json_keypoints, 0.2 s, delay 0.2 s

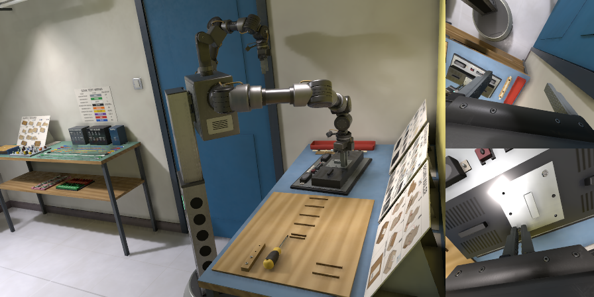R 592 -253 75, -1 3 -100, 83 56 1, 8. L 430 290 509, 0 0 -100, 44 90 0, 110. Base. Camera -220 -1737 738, 16 94 -30, 97 -21 -15
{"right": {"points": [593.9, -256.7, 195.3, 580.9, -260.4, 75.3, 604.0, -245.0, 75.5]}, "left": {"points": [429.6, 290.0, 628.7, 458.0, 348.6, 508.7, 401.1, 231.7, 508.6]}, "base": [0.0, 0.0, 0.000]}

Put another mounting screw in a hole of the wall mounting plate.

{"right": {"points": [591.3, -255.7, 192.2, 581.1, -257.8, 72.2, 597.8, -246.6, 72.3]}, "left": {"points": [430.3, 289.2, 628.6, 458.7, 347.9, 508.7, 401.8, 231.0, 508.6]}, "base": [-0.1, 0.0, 0.000]}
